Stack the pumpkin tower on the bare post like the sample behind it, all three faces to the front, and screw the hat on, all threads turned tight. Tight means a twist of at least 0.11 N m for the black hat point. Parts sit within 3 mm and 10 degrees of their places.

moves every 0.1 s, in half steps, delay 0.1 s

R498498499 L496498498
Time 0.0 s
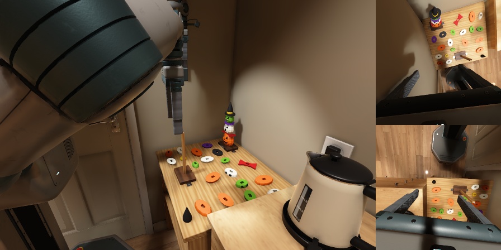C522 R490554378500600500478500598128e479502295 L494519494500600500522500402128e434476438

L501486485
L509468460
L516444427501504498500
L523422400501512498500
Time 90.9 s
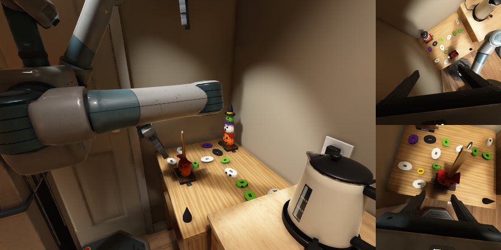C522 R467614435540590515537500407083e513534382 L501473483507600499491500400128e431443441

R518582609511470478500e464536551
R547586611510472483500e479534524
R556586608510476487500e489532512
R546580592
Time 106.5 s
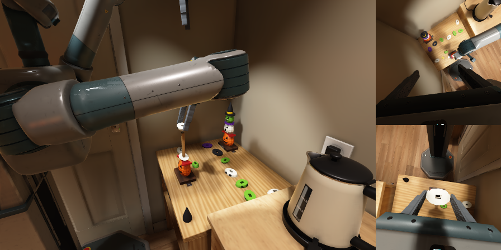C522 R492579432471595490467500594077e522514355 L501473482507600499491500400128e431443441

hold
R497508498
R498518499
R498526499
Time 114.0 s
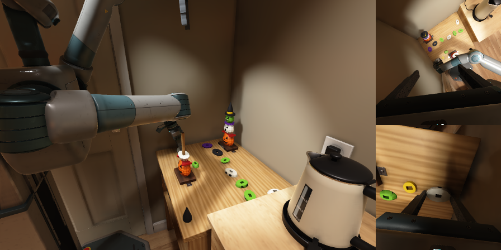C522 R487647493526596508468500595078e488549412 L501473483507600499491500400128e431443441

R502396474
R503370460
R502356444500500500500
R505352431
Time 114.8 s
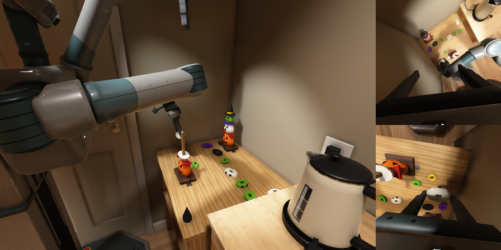C522 R488610478527596510468499595078e502523399 L501473483507600499491500400128e431443441

R510364397
R512370391497498500500
R516386379
R520404370
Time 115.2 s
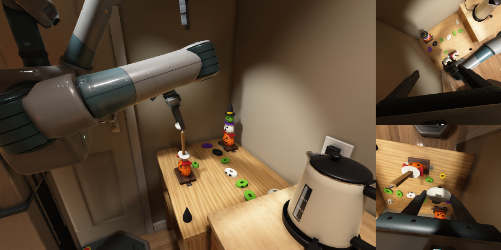C522 R490589463527596510467499595078e509508385 L501473483507600499491500400128e431443441

R520434364e538450373
R518460366e535464374
R514484382
R507500405
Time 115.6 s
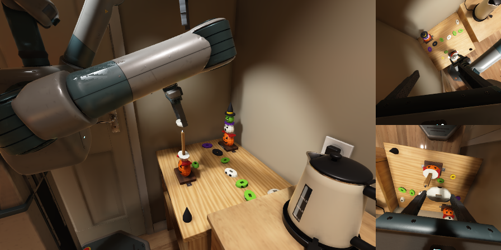C522 R493579443527596510467499594078e515498366 L501473483507600499491500400128e431443441

R503506437
hold
hold
hold
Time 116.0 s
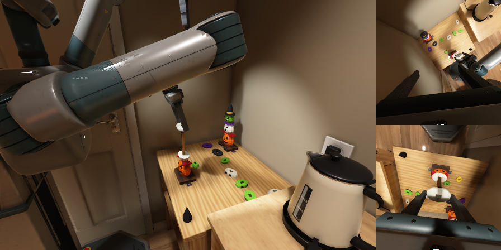C522 R494579433526596509467500594078e518498355 L501473482507600499491500400128e431443441

hold
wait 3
R497498500
R498498503
hold
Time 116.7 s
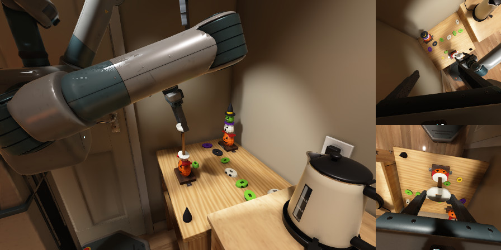C522 R494580433526596509467500594078e518498355 L501473483507600499491500400128e431443441

hold
hold
hold
R498508499
R498518499
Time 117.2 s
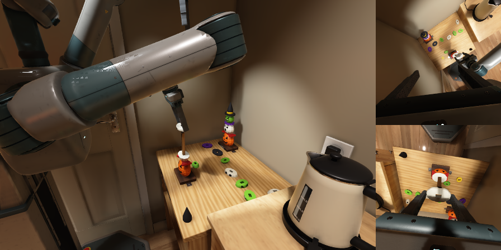C522 R494580433526596509467500594078e517498355 L501473483507600499491500400128e431443441

R497526498
R497528498
R498526499
R497524500
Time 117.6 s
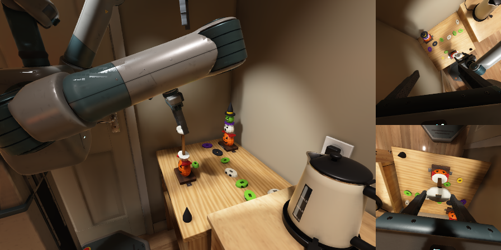C522 R494584433526596509467500594078e518500356 L501473483507600499491500400128e431443441

R497528500
R497538500
R498558499
R498580499
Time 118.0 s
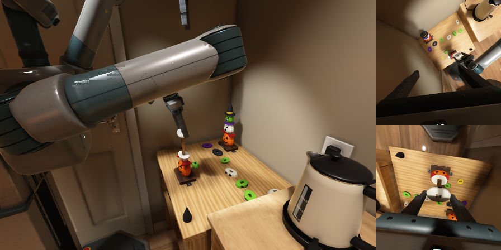C522 R494589433526596509467500594078e519503357 L501473483507600499491500400128e431443441

R498596499
R497606498e510572517
R497598498
R497584500
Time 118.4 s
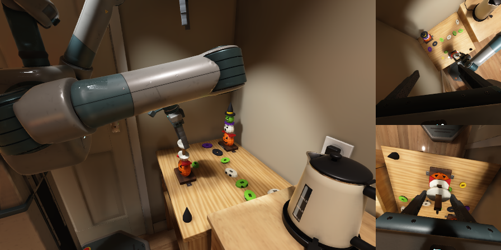C522 R494603433526596509467501594078e520513359 L501473483507600499491500400128e431443441

R497560500
R497540500
R498522499
R498510499500500500510
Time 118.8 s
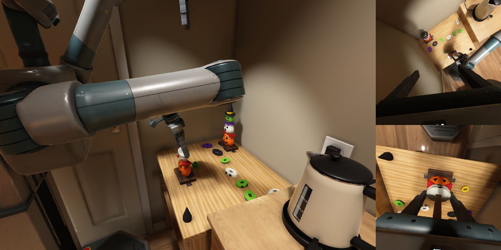C522 R494613433526596509467500594078e521520361 L501473483507600499491500400128e431443441

R498502499500500500509
hold
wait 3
R512470504
R531440509500504503500
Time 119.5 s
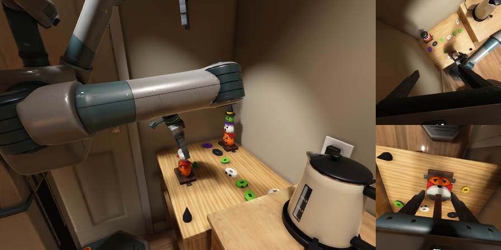C522 R494614433526596509467500594087e521521361 L501473483507600499491500400128e431443441

R564416518498520509500
R592412524497538518477
R615430527496558529500
R626460525498572536500
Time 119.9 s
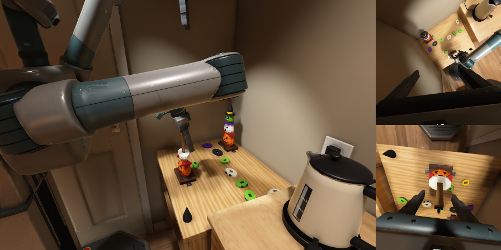C522 R502604435523597506475500597079e521515358 L501473482507600499491500400128e431443441

R627502518500580540500
R622538512505584539500
R613570503510586540500
R605588497515586536500e511594478
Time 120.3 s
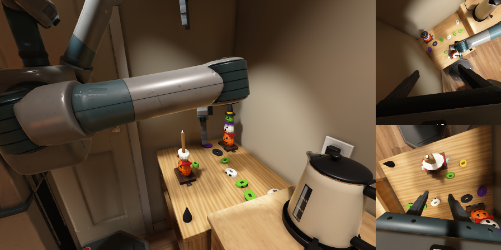C522 R521602439504600499515500599064e522520356 L501473483507600499491500400128e431443441

R598604494519586534500e509598469
R592612492521586531500
R589622492521578526500
R584626491520566520500
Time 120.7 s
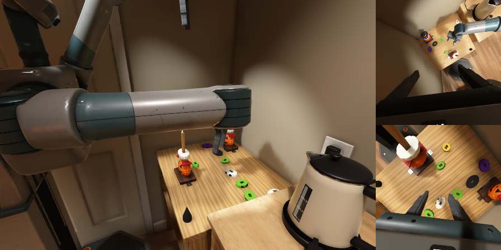C522 R537616439485598510557500582064e524534351 L501473482507600499491500400128e431443441

R572618491514546511500
R557604491
R535570494504512501500
hold
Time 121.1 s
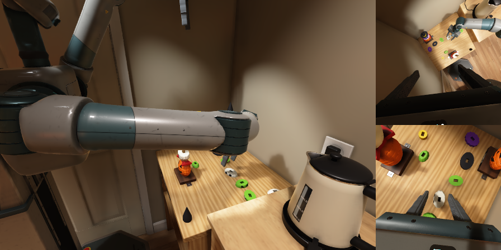C522 R550634437480595524579501562064e523549349 L501473482507600499491500400128e431443441

hold
hold
hold
hold
